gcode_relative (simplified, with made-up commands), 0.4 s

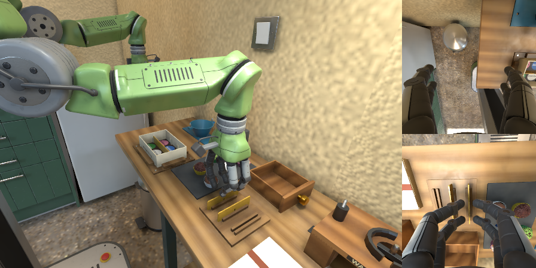R 428 -308 64, 0 0 -100, 0 100 0, 14, tips 18 -15 146, 18 15 146, -18 15 147, -18 -15 147. L 445 277 157, 0 -1 -100, 0 -100 1, 126, tips 18 74 147, 18 -74 147, -18 -74 147, -18 74 147. Base. Camera 161 -583 388, 51 73 -45, 83 -56 3

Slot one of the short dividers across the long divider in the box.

T1 G91 G1 X0.0 Y-0.3 Z-26.5 A0.0 B0.2 C0.0 S13.8
